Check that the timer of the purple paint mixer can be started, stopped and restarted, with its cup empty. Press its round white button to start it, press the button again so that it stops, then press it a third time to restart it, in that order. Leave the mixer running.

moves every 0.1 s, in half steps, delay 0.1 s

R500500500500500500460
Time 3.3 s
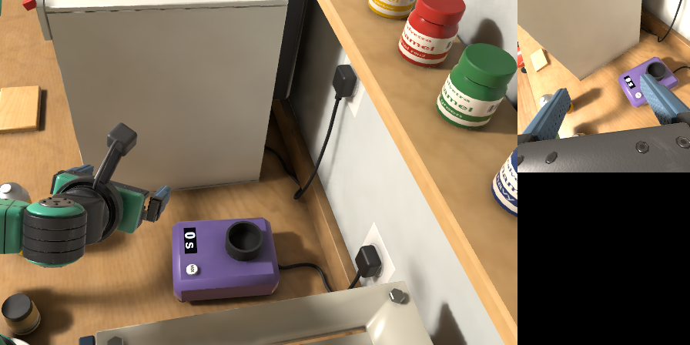C549 R474609336509564577598510481076

R504508502496494491460
R506522505488488479460
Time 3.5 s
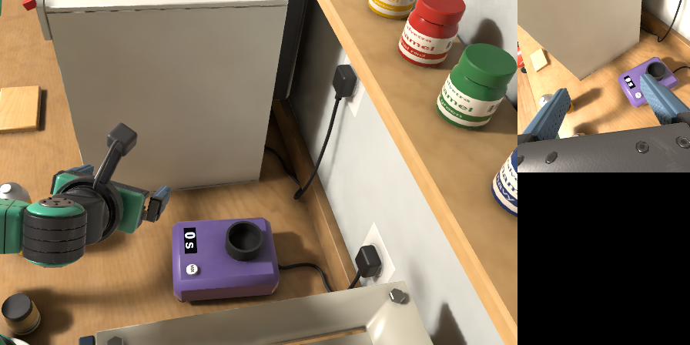C549 R474609336509564576598509481076

R513542509480478463500
R519558512471466450500
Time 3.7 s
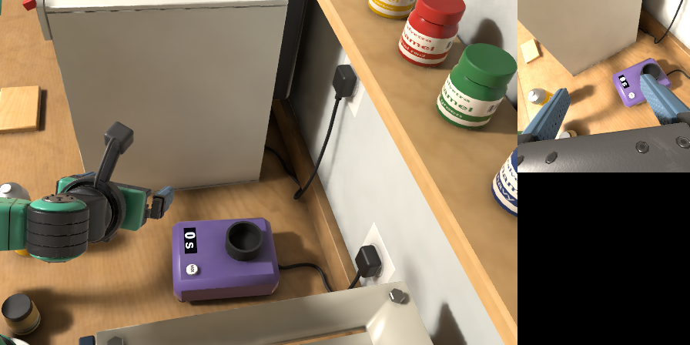C549 R475613337511567573599498487076

R522568513466458443460
R524568514463456444460
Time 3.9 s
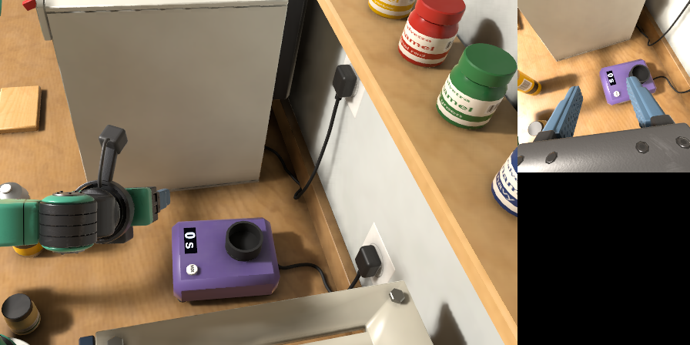C549 R478620339515573567597477503038

R524568514460454446464
R523566512458454450500
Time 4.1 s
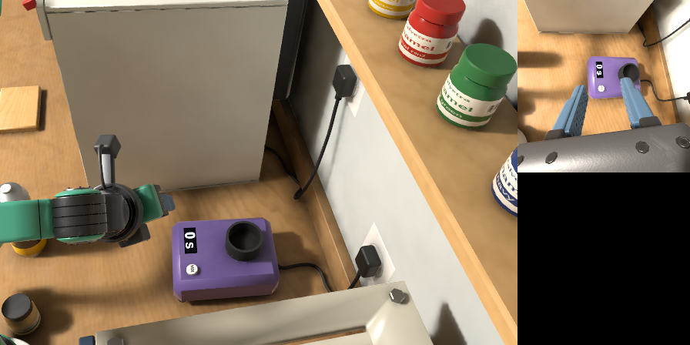C549 R480627340521578559588458524036

R523566512458452454500
R522568513454448457500
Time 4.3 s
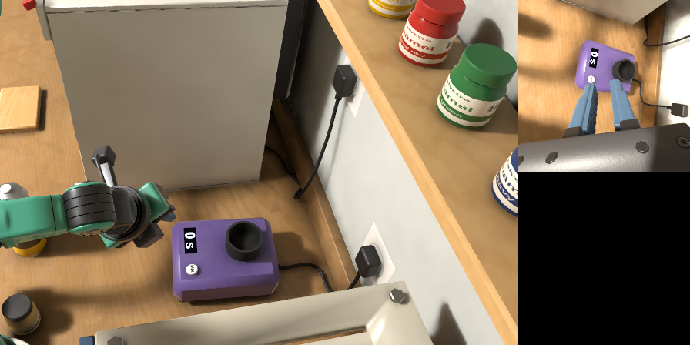C549 R483635342526583550572449547004

R522566513454448462500
R523566512453448465500
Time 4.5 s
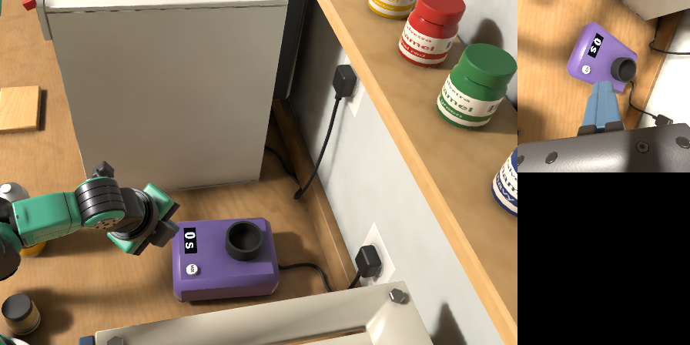C549 R485642343530586541553449568000

R523566512451448469500
R522566513449446472500
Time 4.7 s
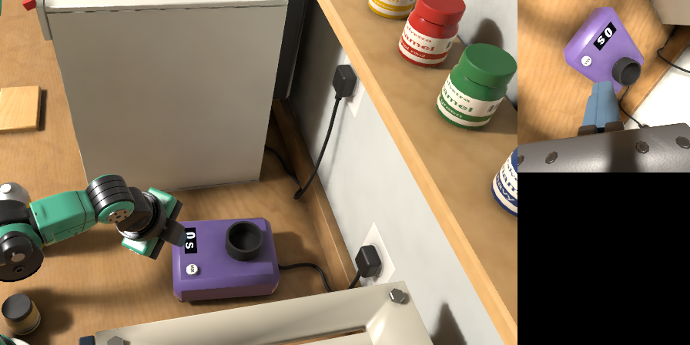C549 R488650345534589531531458585000

R521564513449446477500
R520560510452450480500
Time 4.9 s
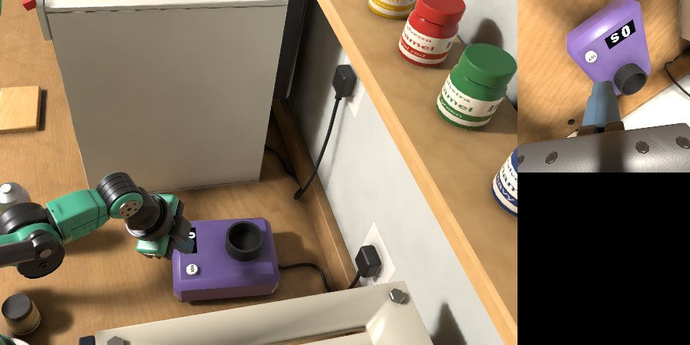C549 R491657346538590521509473596000

R516548508462462486500
R510532507475476492500
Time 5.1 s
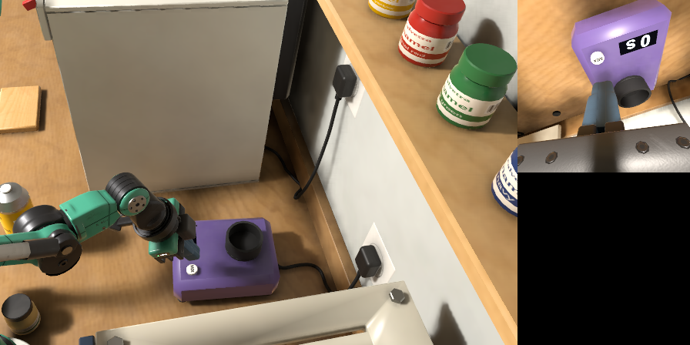C549 R493663347542590513490491599000

R506518505486486497500
hold
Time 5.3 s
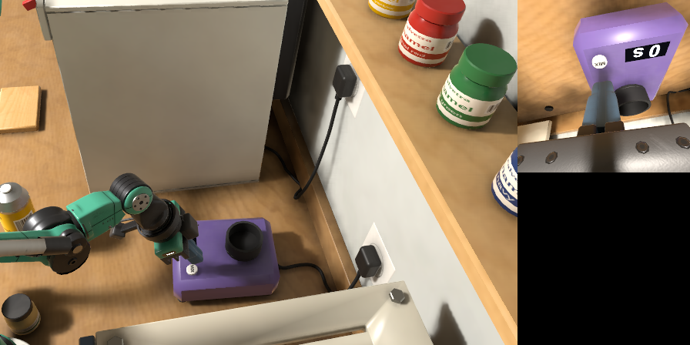C549 R493666348543590509483498599000

R500502500
R500500500500500500500
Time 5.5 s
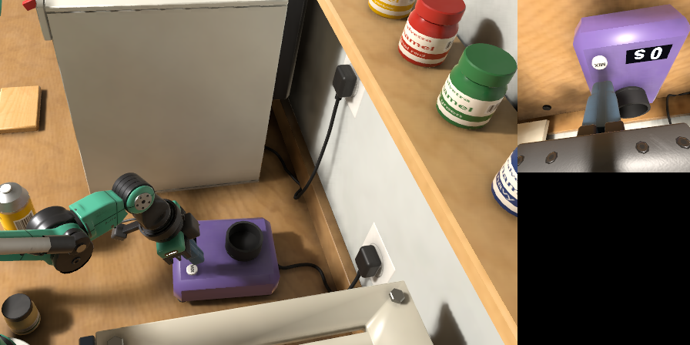C549 R494667348543590508481500598000

R500500500
R498506499
R494516499
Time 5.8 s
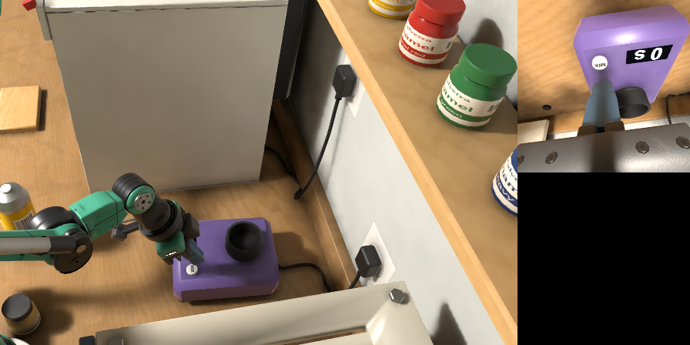C549 R494667348543590508481500598000

R493522501
R496522500
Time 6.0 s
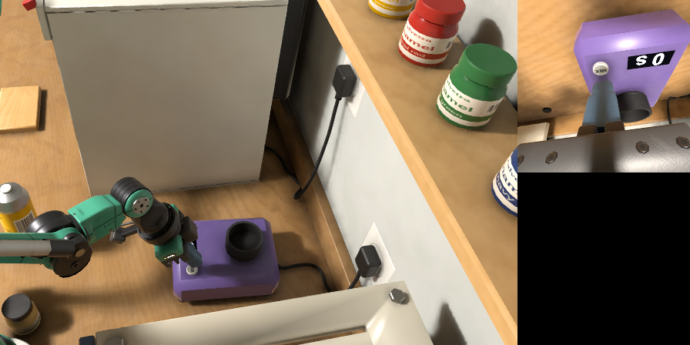C549 R493669348543590508481500598000

R498516499
R500510500
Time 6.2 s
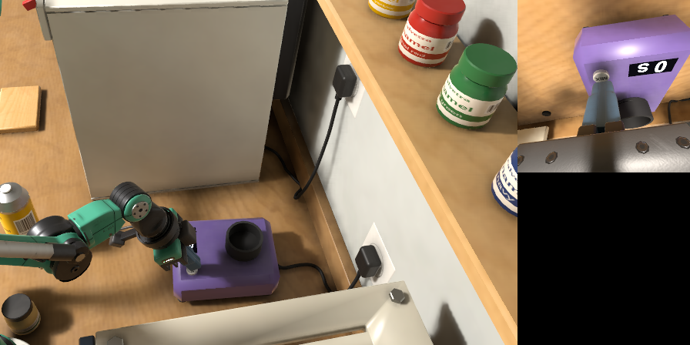C549 R493671348543590508481500598000

hold
R500502500
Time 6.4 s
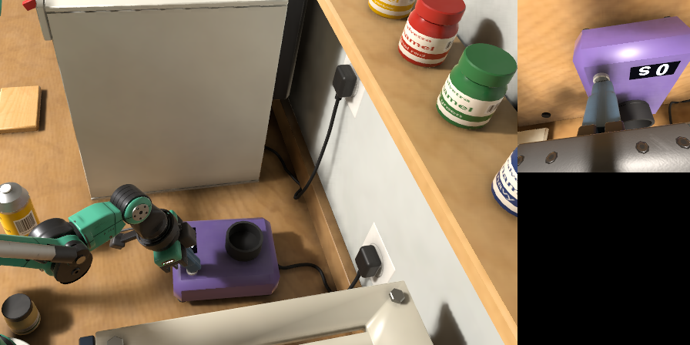C549 R493672348543590508481500598000

R500502500
R500504500
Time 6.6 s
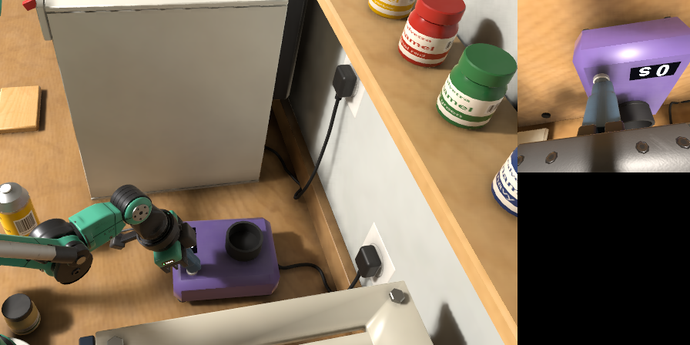C549 R493672348543590508481500598000

hold
R500502500
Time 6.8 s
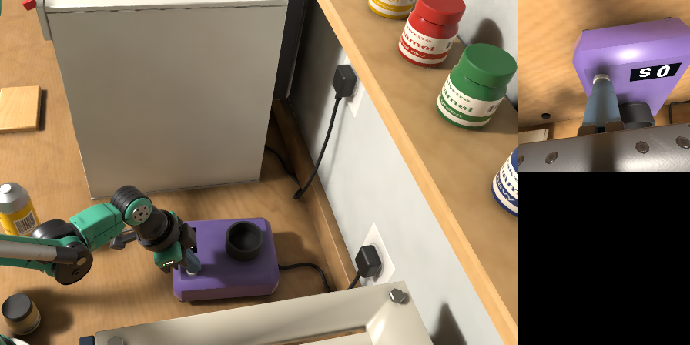C549 R493673348543590508481500598000

R500504500
hold
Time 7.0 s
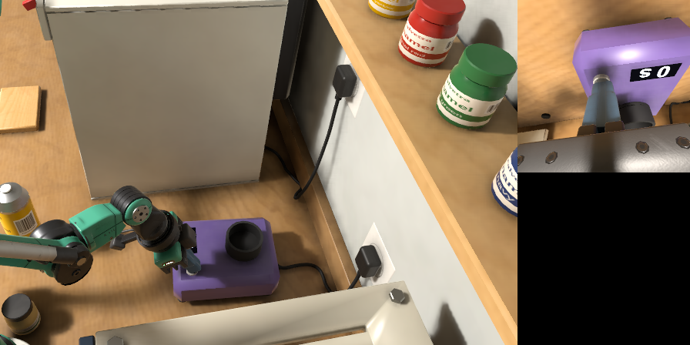C549 R493673348543590508481500598000

R500492500
R500476500
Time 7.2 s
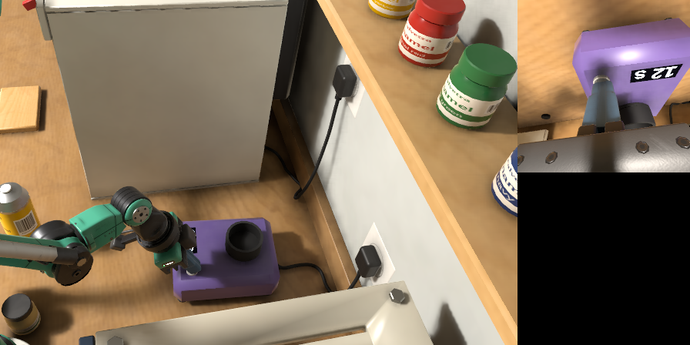C549 R493673348543590508481500598000

R500476500
R500488500
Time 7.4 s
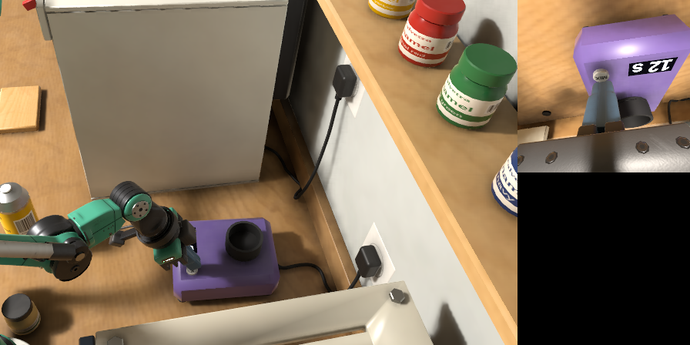C549 R493670348543590508481500598000

hold
hold
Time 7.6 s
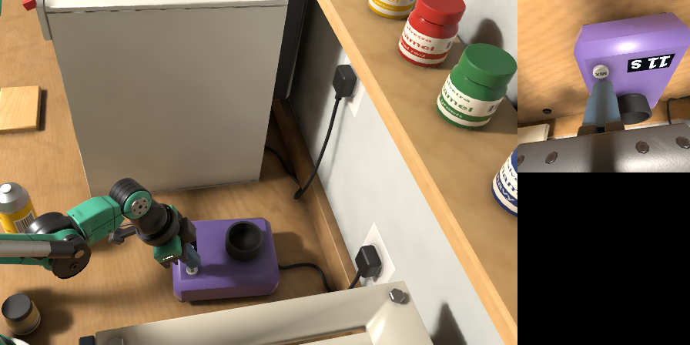C549 R493669348543590508481500598000

hold
hold
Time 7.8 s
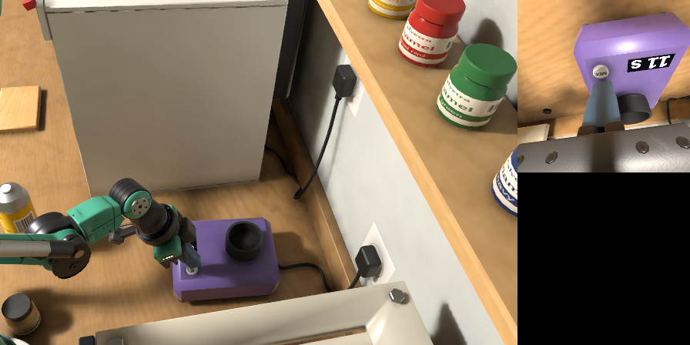C549 R493669348543590508481500598000

hold
hold
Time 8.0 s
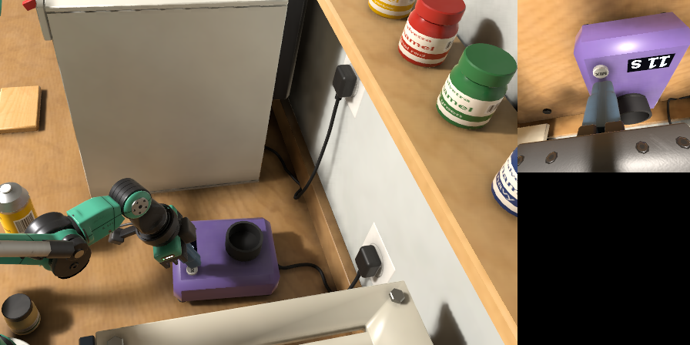C549 R493669348543590508481500598000

hold
hold
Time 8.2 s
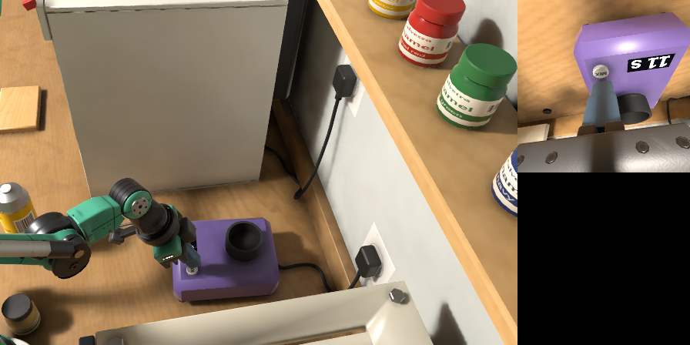C549 R493669348543590508481500598000

hold
hold
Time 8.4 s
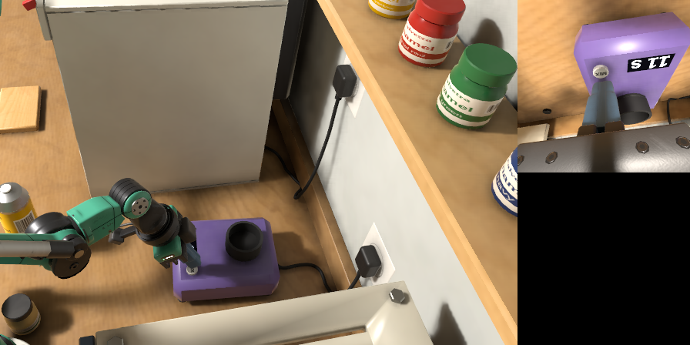C549 R493669348543590508481500598000

hold
R500502500
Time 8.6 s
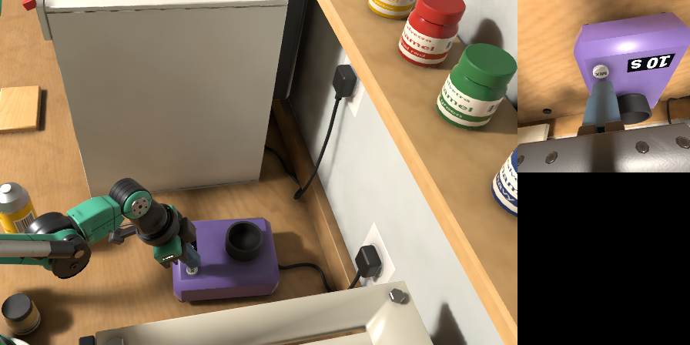C549 R493669348543590508481500598000

R500510500
R500518500
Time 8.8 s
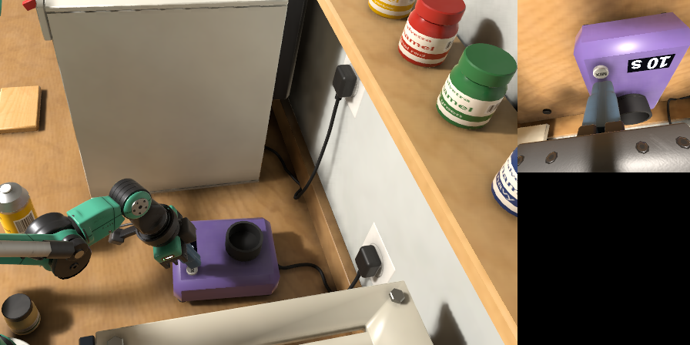C549 R493669348543590508481500598000

R500514500
R500508500
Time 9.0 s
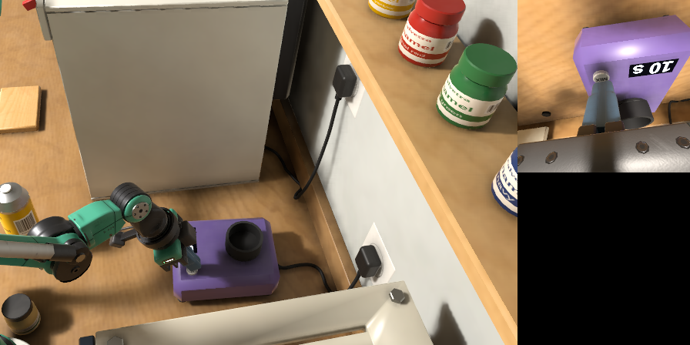C549 R493672348543590508481500598000

R500504500
R500504500
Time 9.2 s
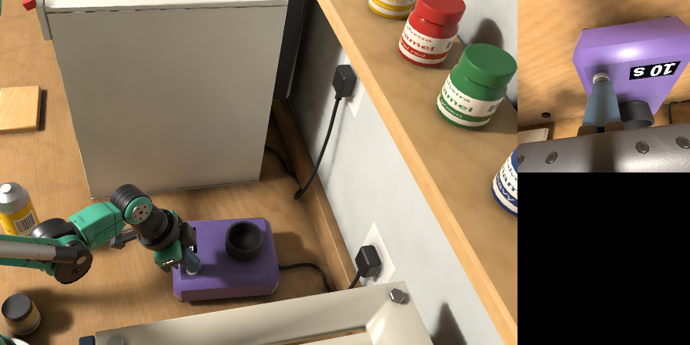C549 R493672348543590508481500598000

hold
R499502502
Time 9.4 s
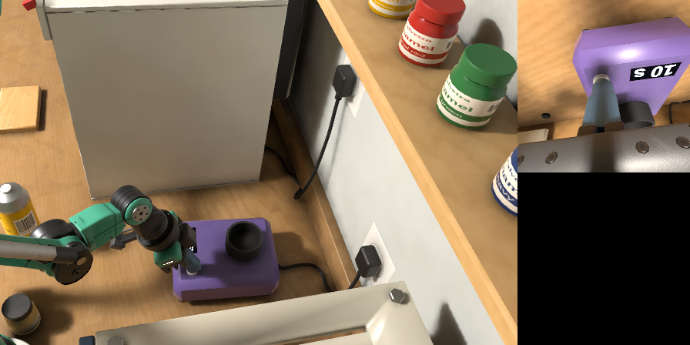C549 R493673348543590508481500598000

hold
R500504500
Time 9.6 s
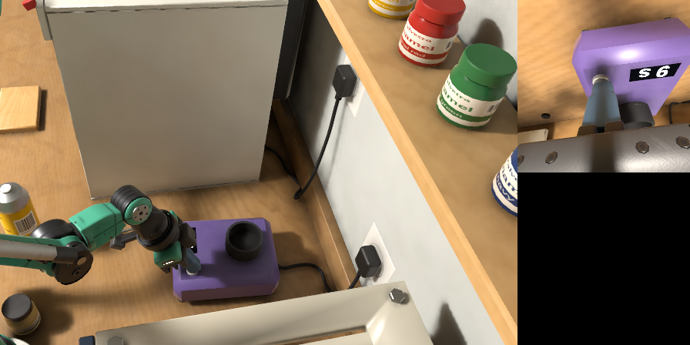C549 R493673348543590508481500598000

hold
hold
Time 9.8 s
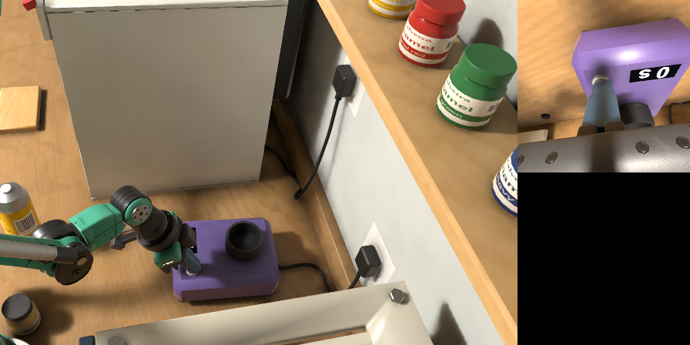C549 R493673348543590508481500598000

R500486500
R500472500
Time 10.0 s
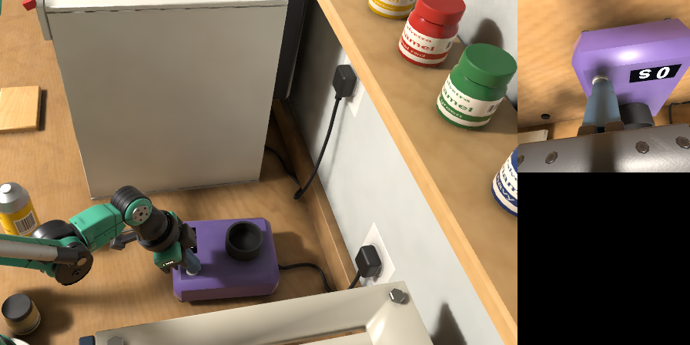C549 R493673348543590508481500598000

R500480500
R500494500
